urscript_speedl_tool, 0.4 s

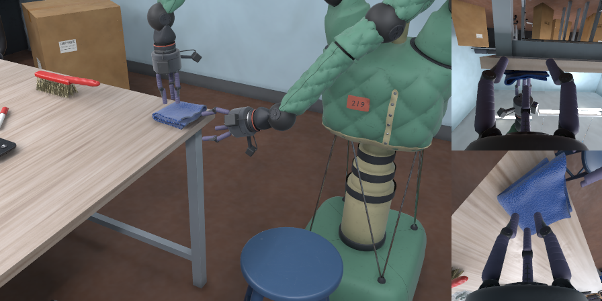R -167 608 1348, 7 100 -5, 83 -8 -54, 31. L -51 670 1278, -82 36 45, -26 47 -84, 71. Camera 1417, 0 51 86, 100 0 0

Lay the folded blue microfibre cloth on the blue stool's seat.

speedl(in_tool([0.003, 0.035, 0.060, -0.01, 0.01, -0.13]), a=5) # right
rq_move(179) # right
speedl(in_tool([-0.023, -0.015, 0.050, -0.01, -0.02, 0.00]), a=5) # left
rq_move(77) # left
